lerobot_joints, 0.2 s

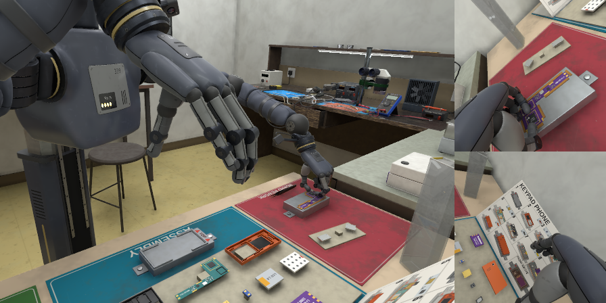R joints 73 62 -39 112 69 -98 38, 519 -322 1115, 0 0 -100, 100 0 0, 96, tips 15 -12 123, 21 106 124, 4 106 125, -13 107 122, -28 104 102. L joints 67 50 -84 79 81 -38 -5, 633 259 806, 2 -1 -100, -83 55 -2, 8, tips 18 -30 106, 18 -63 108, 7 -44 72, -10 -41 61, -22 -40 57. Torso joints 662. Base. Camera 661 -616 1242, -32 88 -35, 93 36 4
{"right_j1.pos": 72.6, "right_j2.pos": 62.1, "right_j3.pos": -39.0, "right_j4.pos": 112.0, "right_j5.pos": 69.1, "right_j6.pos": -98.1, "right_j7.pos": 37.6, "right_grip.pos": 100, "right_thumb_x.pos": 14.9, "right_thumb_y.pos": -12.0, "right_thumb_z.pos": 123.1, "right_index_x.pos": 21.1, "right_index_y.pos": 105.6, "right_index_z.pos": 124.2, "right_middle_x.pos": 3.9, "right_middle_y.pos": 106.3, "right_middle_z.pos": 125.3, "right_ring_x.pos": -12.5, "right_ring_y.pos": 106.7, "right_ring_z.pos": 121.6, "right_little_x.pos": -28.1, "right_little_y.pos": 104.4, "right_little_z.pos": 102.2, "left_j1.pos": 67.2, "left_j2.pos": 49.9, "left_j3.pos": -83.6, "left_j4.pos": 79.3, "left_j5.pos": 80.8, "left_j6.pos": -38.4, "left_j7.pos": -5.2, "left_grip.pos": 9, "left_thumb_x.pos": 18.1, "left_thumb_y.pos": -29.9, "left_thumb_z.pos": 106.4, "left_index_x.pos": 18.1, "left_index_y.pos": -63.3, "left_index_z.pos": 108.2, "left_middle_x.pos": 6.7, "left_middle_y.pos": -43.5, "left_middle_z.pos": 72.2, "left_ring_x.pos": -9.8, "left_ring_y.pos": -41.1, "left_ring_z.pos": 61.1, "left_little_x.pos": -21.7, "left_little_y.pos": -39.5, "left_little_z.pos": 57.2, "t1.pos": 661.7, "forward.pos": 0.0, "left.pos": 0.0, "turn_left.pos": 0.0}

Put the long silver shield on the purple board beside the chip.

{"right_j1.pos": 72.6, "right_j2.pos": 62.1, "right_j3.pos": -39.0, "right_j4.pos": 112.0, "right_j5.pos": 69.1, "right_j6.pos": -98.1, "right_j7.pos": 37.6, "right_grip.pos": 100, "right_thumb_x.pos": 14.9, "right_thumb_y.pos": -12.0, "right_thumb_z.pos": 123.1, "right_index_x.pos": 21.1, "right_index_y.pos": 105.6, "right_index_z.pos": 124.3, "right_middle_x.pos": 3.9, "right_middle_y.pos": 106.3, "right_middle_z.pos": 125.3, "right_ring_x.pos": -12.6, "right_ring_y.pos": 106.7, "right_ring_z.pos": 121.6, "right_little_x.pos": -28.1, "right_little_y.pos": 104.4, "right_little_z.pos": 102.2, "left_j1.pos": 67.2, "left_j2.pos": 49.9, "left_j3.pos": -83.6, "left_j4.pos": 79.3, "left_j5.pos": 80.8, "left_j6.pos": -38.4, "left_j7.pos": -5.2, "left_grip.pos": 9, "left_thumb_x.pos": 17.1, "left_thumb_y.pos": -29.9, "left_thumb_z.pos": 106.3, "left_index_x.pos": 18.1, "left_index_y.pos": -63.3, "left_index_z.pos": 108.1, "left_middle_x.pos": 6.2, "left_middle_y.pos": -43.8, "left_middle_z.pos": 73.5, "left_ring_x.pos": -9.7, "left_ring_y.pos": -40.8, "left_ring_z.pos": 64.4, "left_little_x.pos": -20.7, "left_little_y.pos": -38.7, "left_little_z.pos": 59.0, "t1.pos": 661.7, "forward.pos": 0.0, "left.pos": 0.0, "turn_left.pos": 0.0}
